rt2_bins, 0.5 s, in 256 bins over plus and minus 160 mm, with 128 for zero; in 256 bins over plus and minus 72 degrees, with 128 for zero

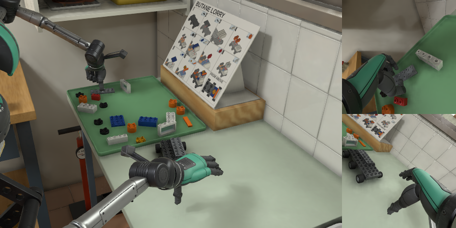R 567 -95 65, 26 29 -92, 77 52 38, 96, tips 15 -12 123, 21 106 124, 4 106 125, -13 107 122, -28 104 102. L 333 580 24, 0 0 -100, 8 -100 0, 18, tips 17 -24 106, 17 -70 108, 6 -43 74, -10 -40 66, -22 -39 60. Base. Camera 391 -802 674, 14 86 -49, 99 -16 1

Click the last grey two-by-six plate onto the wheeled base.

0 128 128 128 128 128 128 0 128 128 128 128 128 128 128 128 128 128 128 128 128 128 128 128 128 120 128 128 128 208 128 128 128 128 128 128 128 128 128 128 128 128 128 128 128 128 128 128
